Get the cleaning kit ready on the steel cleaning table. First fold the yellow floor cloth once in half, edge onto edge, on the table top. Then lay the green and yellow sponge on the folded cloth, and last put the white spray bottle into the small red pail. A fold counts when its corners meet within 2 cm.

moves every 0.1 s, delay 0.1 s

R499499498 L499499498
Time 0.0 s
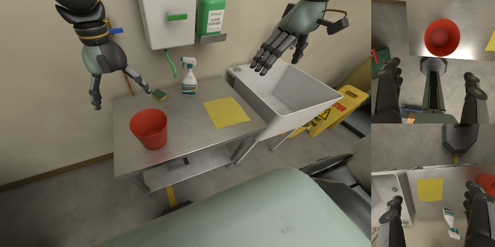C552 R574550349500600500406500466126t500425645i523574647m500574647r477574647e598480276 L452563327500600500594500534126t500576645i523426647m500426647r477426647e414484260

Li500498499r500498499
Li500490495r500490495
Li500486493r500486493
Li500480489r500480489
L500500499i500485491r500485491
Li500487491r500487491
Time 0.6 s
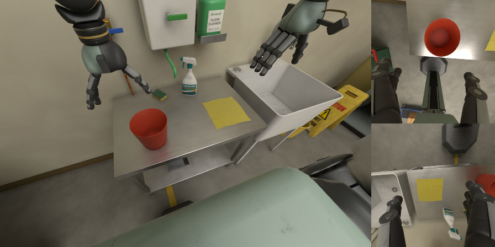C552 R574550349500600500406500466126t500425645i523574647m500574647r477574647e598480276 L452563327500600500594500534126t500576645i523409638m500426647r477409638e414484260

Li500491492r500491492
L499499498
hold
Ri500503499r500503499
Ri500511495r500511495 Li500499500r500499500
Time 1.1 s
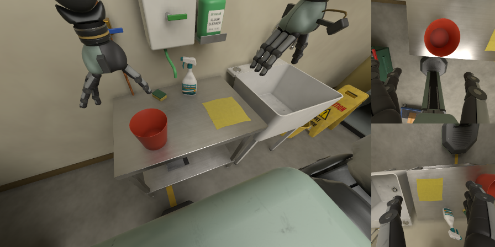C552 R574550349500600500406500466126t500425645i523574647m500574647r477574647e598480276 L453563327500600500594500534126t500576645i523398629m500426647r477398629e414484260

Ri500517491r500517491 Li500500501r500500501
Ri500521487r500521487 Li500500501r500500501
Ri500517489r500517489
Ri500512492r500512492
Ri500508494r500508494 Li500499499r500499499
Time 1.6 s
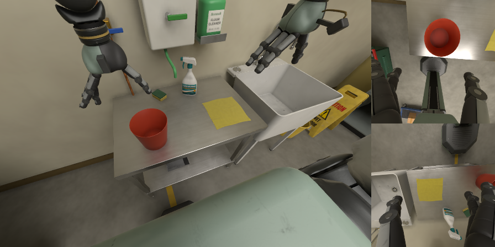C552 R574550349500600500406500466126t500424645i523597634m500574647r477597634e598480276 L453563327500600500594500534126t500576645i523398630m500426647r477398630e414484260

hold
hold
R501499499
R503499499
R507500499501501502500
R513501499502501503500
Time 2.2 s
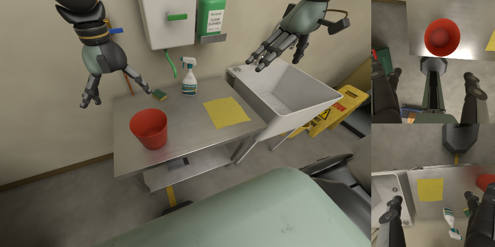C552 R575550349500600500406500466126t500424645i523603629m500574647r477603629e598480276 L453563327500600500594500534126t500576645i523399630m500426647r477399630e414484260

R519502500502501504500
R523504500502502505500
R526508500503502506500
R530511500503502507500
R532515500503502509500
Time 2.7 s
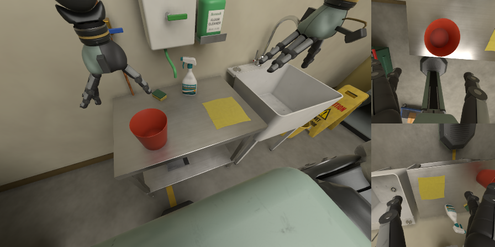C552 R587554350490599505405492469126t500424645i523603629m500574647r477603629e608486273 L453563327500600500594500534126t500576645i523399630m500426647r477399630e414484260

R533521499503502509500
R532528499503501509500
R529534499502500510500
R525540499502499510500
R519546501502497510500e525542501
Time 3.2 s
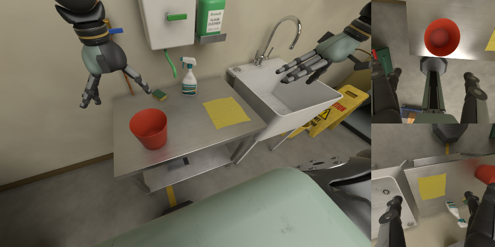C551 R604569351471595510408475470126t500424645i523603629m500574647r477603629e624502268 L452563327500600500594500534126t500576645i523399630m500426647r477399630e414484260

R511552502502495511500e524548506
R502557503502494510500e520550510
R492559505501492509500e515550515
R482560507501490509500e509550522
R472560508502488508500e503549526
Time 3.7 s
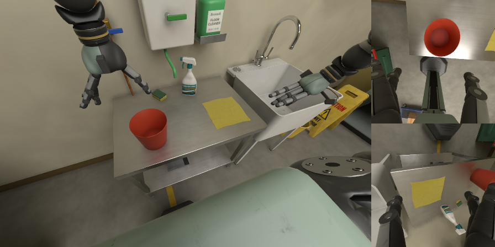C551 R605600353451587508419458459126t500424645i523603629m500574647r477603629e635527271 L452563327500600500594500534126t500576645i523399630m500426647r477399630e413484260

R463558509502486507500e498546530
R455554510503484505500e492543535
R451548511504482503500
R446542511505480502500e482533540
R445539510505479500500e476527542
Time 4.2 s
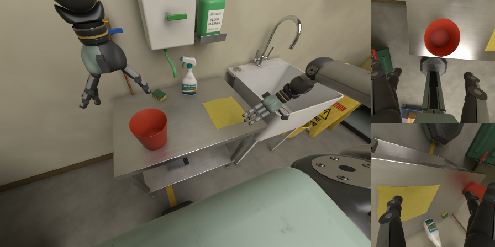C552 R583630359442581495440453435126t500424645i523603629m500574647r477603629e633551288 L452563327500600500594500534126t500576645i523399630m500426647r477399630e413484260

R447530511506479498500e473516544
R449525511507478496500e469509543
R455519511508478495500e467503540
R461515512509478494500e466498537
R466509514510478492500e464492536
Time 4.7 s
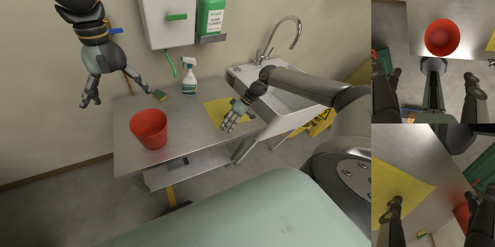C552 R556645366451586482471465411126t500424645i523603629m500574647r477603629e619560310 L452563327500600500594500534126t500576645i523399630m500426647r477399630e414484260

R472504516510479491500e464489532
R479500516510480490500e465484527
R485497518510482490500e467482524
R489493520510483490500e468479521
R493491520510485489500e471479517
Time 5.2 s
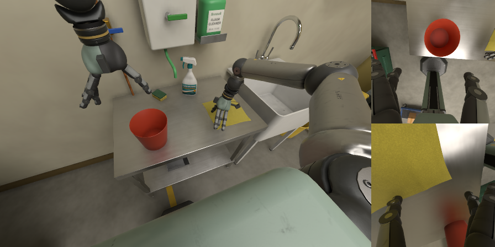C552 R544647376474595484503485401126t500424645i523603629m500574647r477603629e601552326 L453563327500600500594500534126t500576645i523399630m500426647r477399630e414484260

R496488519510487490500e474479512
R498487519509488490500e476480510
R500486517507490491500e478482508
R501487515506492493500e481486506
R501489512505494494500e485488504
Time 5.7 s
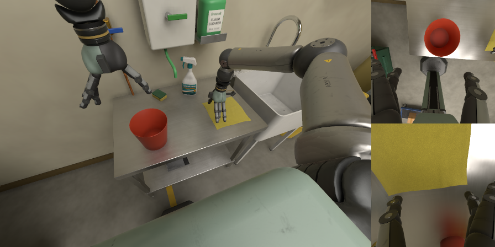C552 R544641387493600496524498403126t500424645i523603629m500574647r477603629e588541332 L453563327500600500594500534126t500576645i523399630m500426647r477399630e414484260

R501491508504495495500
R500493505503497497500
hold
hold
R500499499
hold
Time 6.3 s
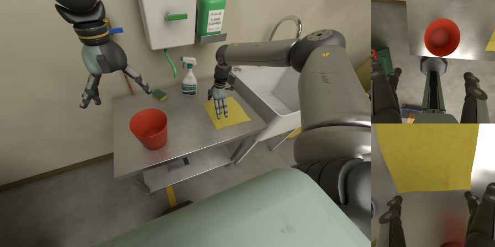C552 R544638391499600501530501405126t500424645i523603629m500574647r477603629e584537333 L453563327500600500594500534126t500576645i523399630m500426647r477399630e414484260

hold
hold
hold
R499498497
hold
hold
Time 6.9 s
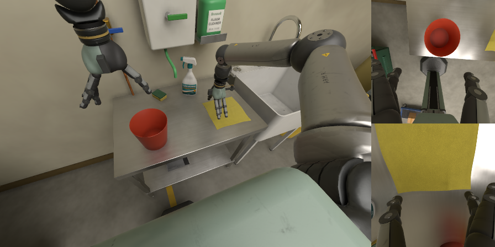C552 R544638391499600501530501405126t500424645i523603629m500574647r477603629e584537333 L453563327500600500594500534126t500576645i523399630m500426647r477399630e414484260

R499498498
hold
R500499498t500502500m500499500 Lt500498500m500502500
R500502499t500505500m500495500 Lt500495500m500505500
R500505499t500508500m500492500 Lt500492500m500508500
R499508499t500510500m500490500 Lt500490500m500510500
R499509499t500510500m500490500 Lt500490500m500511500
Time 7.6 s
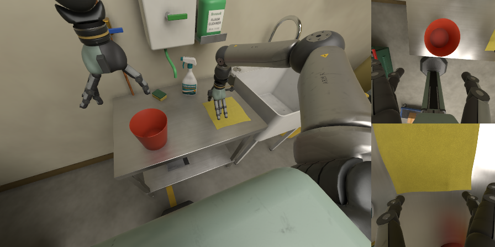C552 R544640391499600501530501405118t500431645i523603629m500567647r477603629e584538333 L453563327500600500594500534118t500569645i523399630m500433647r477399630e414484260

R499509499t500509500m500489500 Lt500491500m500511500
R500509499t500507499m500489499 Lt500493500m500511500
R500509499t500506499m500491499e498510502 Lt500494500m500511500
R499509499t500506500m500496500e499513502 Lt500494499m500511500
R500509498t500507500m500498500 Lt500493499m500511500
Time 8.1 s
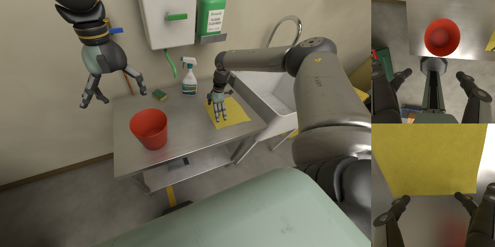C552 R544645391499600501530501405091t500442645i523603629m500552646r477603629e583541334 L453563327500600500594500534090t500558646i523399630m500450647r477399630e414484260

R500509499500499500500t500499500i500499501m500493500r500499500 Lt500492499m500511500
R499508499i500500499m500499500r500500499 Lt500492500m500512500
R499508499t500500499r500500499 Lt500491500m500512500
R499508499t500503500i500501499m500502500 Lt500491500m500512500
R500507499t500505500i500504497r500500501 Lt500491500m500510500
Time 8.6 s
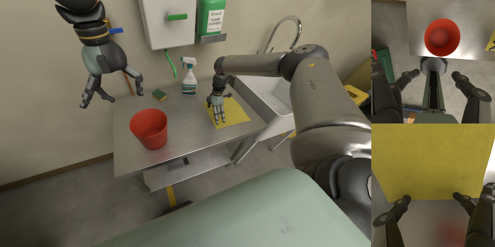C552 R544651391499600501531501405088t500444645i523600632m500549647r477602629e583545335 L453563327500600500594500534063t500548645i523399630m500466647r477399630e414484260

R500506499r500501500 Lt500491500m500505500
R500505498i500502498 Lt500491500m500504500
Lt500489500
Lt500488500
Lt500498500i500499499m500504499r500499499
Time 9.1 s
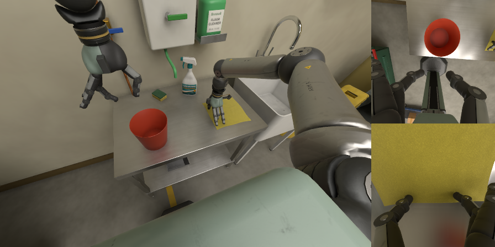C552 R544654391499600501531501405084t500448645i523603629m500550646r477602630e582547335 L453563327500600500594500534042t500535645i523399630m500475647r477399630e414484260

Lt500496499i500501501m500509498r500501501
Lt500498500i500499499m500499500r500499499
Rm500501501 Lt500498500m500499500r500498498
L499499498t500496500i500498498m500495501
L499499497
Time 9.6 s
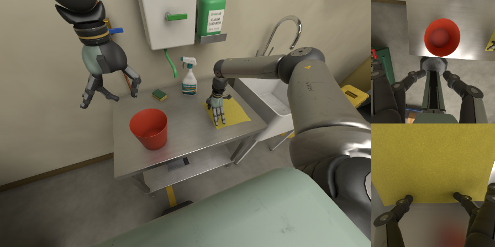C552 R544654391499600501531501405084t500448645i523603629m500550647r477602630e582547335 L453563327500600500594500534035t500530645i523399631m500477646r477399631e414484260

L499499497i500497497r500497497
hold
hold
R499502499
R499504499
R500505498
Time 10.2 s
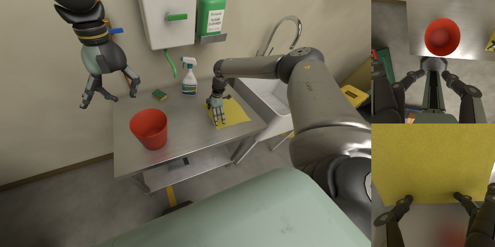C552 R544654391499600501531501405085t500448645i523603629m500551647r477602630e582547335 L453563326500600500594500534034t500527645i523400631m500475647r477399631e414484260

R500504498m500499500
hold
hold
R496504496
R490504494t500501500
R482503491501500500500
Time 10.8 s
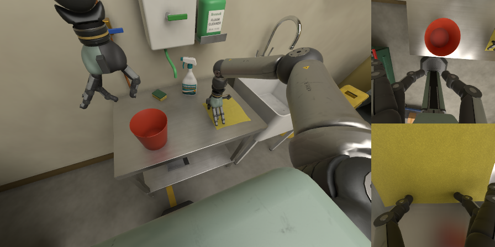C552 R544654391500600500531501405085t500448645i523603629m500551646r477602630e581548336 L453563326500600500594500534034t500527645i523400631m500475647r477399631e414484260

R477503488
R473503487
R473503487m500498501
R473503487
R473503487
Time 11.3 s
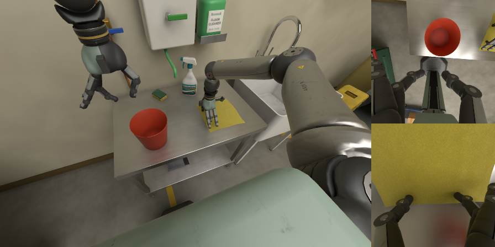C552 R532654386500600501531501405085t500448645i523603629m500551646r477602630e577548337 L453563326500600500594500534034t500527645i523400631m500475647r477399631e414484260

R474503487m500498502
R474503487e484500503
R474503487
R473503488m500497501
R479503490m500498501
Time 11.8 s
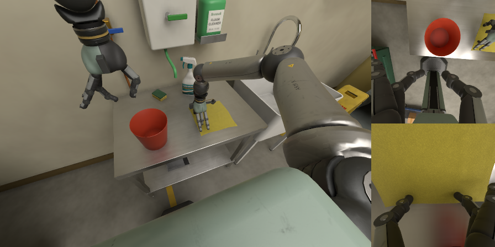C552 R518654380500600500531500405085t500448645i523603629m500551647r477602630e569547339 L453563326500600500594500534034t500527645i523400631m500475647r477399631e414484260

R486502493t500504500i500498502m500493500r500499500
R493495495t500508500i500494505m500488500r500496503
R498486497t500510500m500485500r500493505
R500473499t500510500i500494505m500487499r500494505
R499464499i500494505m500494500r500496503
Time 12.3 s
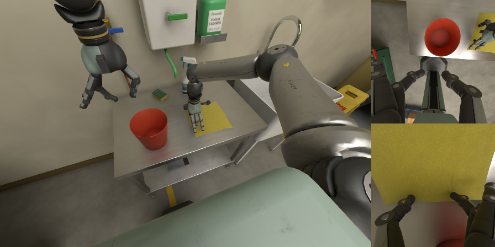C552 R512651377500600501531501405069t500454645i523598633m500541647r477595636e567546338 L453563326500600500594500534034t500527645i523400631m500475647r477399631e414484259

R500461499t500495500i500505495m500499500r500511491
R500466498t500497500
R499480499t500501500i500507494
Rt500505500
R500499499r500501499
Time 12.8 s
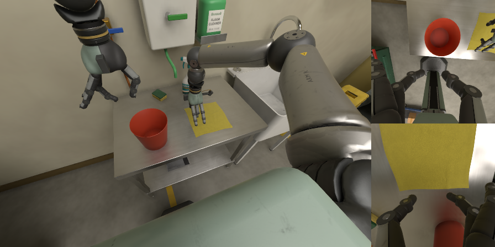C552 R512635377499600501531501405062t500456645i523601630m500536647r477601630e570538337 L453563326500600500594500534034t500527645i523400631m500475647r477399631e414484260

Rt500501500m500499500
R501499498t500503499i500498502m500493499r500499501 L500500498
R505499498t500503500i500499500m500497500r500500499 L505506500500496499500
R510499498t500506500m500495500 L512514504500492498500
R517500498t500508500m500496500 L519523508499487498500
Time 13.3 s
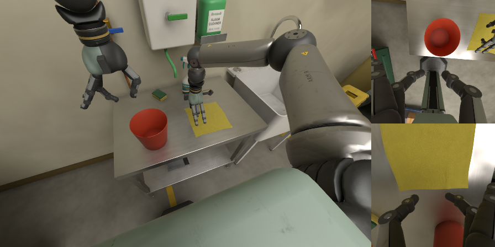C552 R513634377499600501531501405053t500461645i523602630m500532646r477602629e571538337 L453564326500600500593500536034t500527645i523400631m500475647r477399631e414484261

R522500497500500501500t500511500m500495500 L525529511498483497500
R524500496499500501500t500505500i500504496m500495500 L527531512499482497500
R524500496499500501500t500505500 L527531510499482497500
R523499496m500497500 L526531510499482496500
R522498496500501501500t500506499i500503497m500493499r500503498e519499493 L526530510499482496500
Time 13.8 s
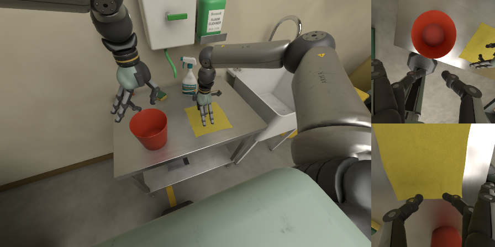C552 R524635376498600500531501405038t500470645i523598633m500526646r477598633e581538334 L466579332505600498578497562034t500527645i523400631m500475647r477399631e416495274

R522499496t500502500i500505496m500499500r500504496e517498493 L527530511499481497500
R523500496499500501500t500504499i500504496m500496499r500504497 L528528511499482497500
R523499496t500500501m500503500r500503497 L529528512499482496500
R523499496499500501500t500499500i500504496 L529526512499482496500
R523499496t500499500i500504496m500503501 L530526512499482497500
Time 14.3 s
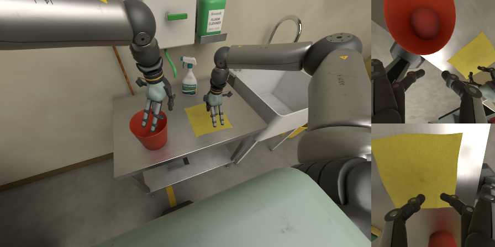C552 R537635374496600500530501405030t500474645i523599633m500522646r477602630e592538329 L482596340512599498552495585034t500527645i523400631m500475647r477399631e422509286

R523499496500500501500i500504496 L531525513499482497500
R523499496500500501500 L532524513499481496500
R523500496 L532523513499482496500
R523499496499500501500 L532524513499482497500
R523499496i500506494 L531524513499482497500
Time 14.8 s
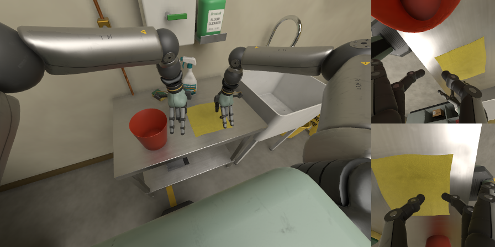C552 R550635373494600499530501405034t500473645i523598633m500525647r477603629e602539324 L499610347519598501520496598034t500527645i523400631m500475647r477399631e433523295

R523499497500501501500 L528525512499482497500
R523499496 L522529509499481497500
R523499496499500501500i500504496 L513535504499481496500
R522499496 L506537501499483496500
R516499497 L501529500500487497500
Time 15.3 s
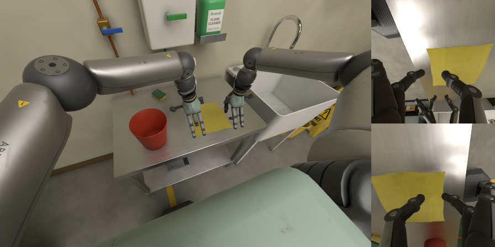C552 R562635371492600498529500404034t500473645i523599632m500525647r477603629e611541317 L512626353523597505485499599034t500527645i523400631m500475647r477399631e443538299

R510499498 L500518499500492499500
L499508498500496499500
R501499498i500504496
hold
hold
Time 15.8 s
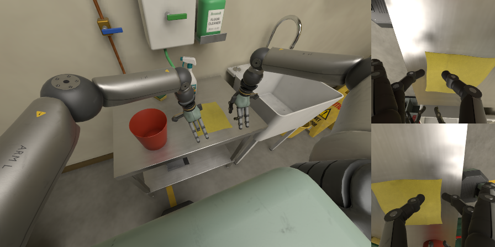C552 R568635371492600497530500404034t500473645i523598633m500525647r477603629e614542315 L513636354525597508471500596034t500527645i523400631m500475647r477399631e441546300

hold
Ri500504496
R499504499e498498502 L500504499
R498513498501500501500 L501512499501500501500
R496521498502500501500 L501521500502500501500e508511501
R496528498503500501500i500504496 L502527501503500501500e509515501
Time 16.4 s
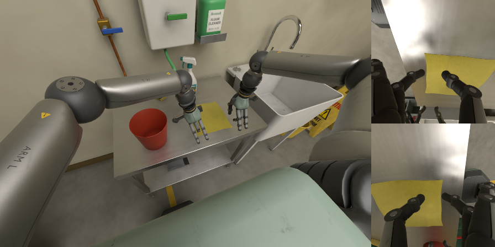C552 R567639371491600498530501404034t500473645i523598633m500525647r477603629e614542315 L514639354524597508471499596034t500527645i523400631m500475647r477399631e442547300

R495527498i500506494 L502527501503500500500e507517500
R496522498502500500500 L502522500502500500500e508514500
R497517499 L500517499
R499513498i500504496 L500513498
R500510498 L499511498
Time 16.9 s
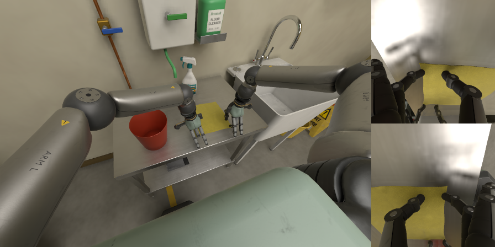C552 R566652371491600501530504405034t500473645i523599632m500525647r477603629e612547317 L514652355523597511471496596034t500527645i523400631m500475647r477399631e445554300

R500508499 L499508499
R500508500 L499508500
L498508501
Rt500502500i500504497m500499501r500499501
R501507500t500505499i500502498m500494500r500496504 Lm500498502
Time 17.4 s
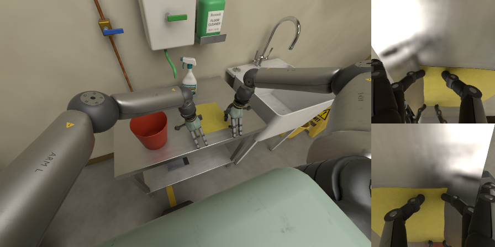C551 R566654372491600501530504405033t500474644i523599633m500524645r477603629e612548319 L515654356524596511471496596033t500527645i523400631m500476645r477399631e447556302

R501507499t500508498i500498502m500489498r500494505 Lt500498500i500498498m500501501r500498498
Ri500494505r500494505 Lt500495499i500501500m500506500r500501500
Ri500494505m500495500r500494505 Lt500492498i500504503m500511498r500504503
Rt500502501i500494505m500500502r500494505 Li500506505r500506505
R501505497t500500502m500504503r500493505 Li500505504r500505504
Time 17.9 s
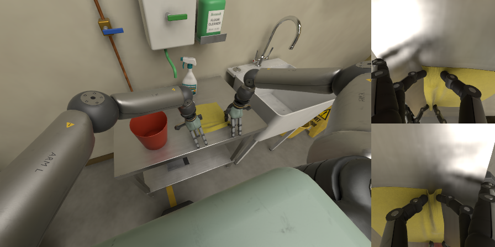C551 R566654372490600503530505405014t500481642i523595636m500513643r477596635e612548318 L515654357524596512471495596023t500523643i523405636m500482644r477405636e447556301

Ri500499501r500498501 Lt500496500i500504503m500501501r500504502
Ri500502498r500502498 Lt500497501i500503502m500498502r500502501
Ri500503498m500505502 Lt500495500i500502501m500500501r500500499
R502505496t500497502i500504497m500506503r500506496 L499506496t500493499i500503502m500504499r500504503
Rt500498502i500510491m500505503r500509493 L499506496t500492499i500503502m500505499r500507504
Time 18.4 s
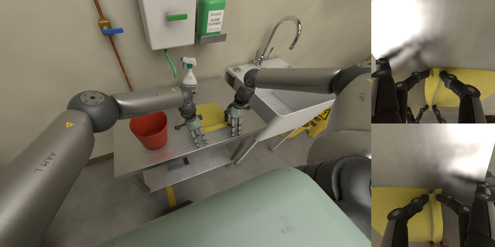C551 R565654372490599503530506405014t500481643i523593638m500513644r477594636e612548318 L515654357524596513471495596018t500522644i523408637m500486644r477410638e447556301

Rt500498501m500503502 Lt500492499m500505499
Rt500502500i500505496m500498500r500502498 Lt500493499i500503502m500504499r500503502
R501505497t500506499i500499500m500493498r500496503 Lt500494499m500503499r500503502
Ri500496503m500493498r500493505 Lt500494499m500503499
Ri500493505m500494498r500494505 L499505497500500500500r500501500
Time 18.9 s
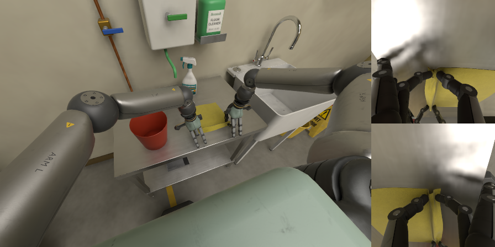C551 R565654372490599503530505405009t500483643i523597634m500510643r477599633e612548318 L515654356524596512471496596006t500515642i523409638m500492642r477416643e447556301

Rt500504499i500493505m500496499r500494505 Lt500495500m500503500
Rt500503500i500493504m500496500r500493504 Lt500496500r500500499
Ri500493504r500493505 L500505497m500503500r500502501
Ri500493504m500496499r500495503 Lt500496500r500504502
Rt500503501i500493504m500496499r500493504 Lm500503499r500504502
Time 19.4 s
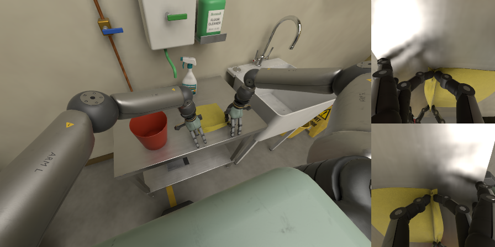C551 R566654372490600502530505405001t500487642i523588640m500506643r477589640e612548318 L515654356524596511471496596000t500511642i523409639m500494643r477418643e446556301

Rt500503500i500493504r500496502 Lt500496499m500503499
Ri500493504r500496502 Lt500496499m500504499
Rt500503500m500494498r500496502
Ri500494503r500496502
Rt500504500r500496502 Lt500495499
hold
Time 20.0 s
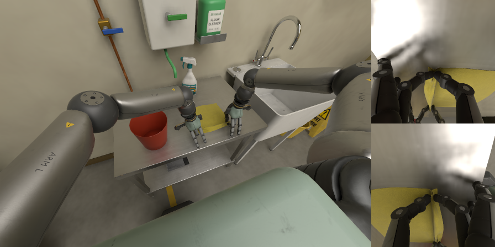C551 R566654372491600502530505405001t500488642i523584642m500507644r477581644e612548318 L515654356524596511471496596000t500510642i523409639m500495643r477422645e447556301

Rr500498501 Lm500504498
Ri500495503
Rt500504499m500493497 Lm500505498
Rr500499500
Ri500496502 L499504497
Ri500497501r500499500 L499501497
L499498498t500496499i500503502m500504498r500499499
Ri500496502 L499496499t500500501i500496497m500499500r500491495
Ri500494503 L499494499t500505502i500486489m500493503r500484491
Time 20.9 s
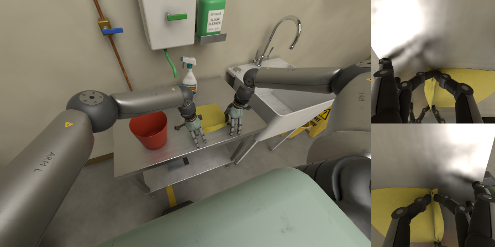C551 R565654372491600502530504405001t500489642i523584642m500507644r477578645e612548318 L515653355524597511471496596000t500509643i523411640m500495643r477422645e446556301

L500493500t500511502i500490492m500487503r500483490
L500491500t500507502m500492503r500487491
L500490499t500507501i500495495m500492501r500489491
L499490499t500503500i500495495m500498500
L499491499t500505500m500495500
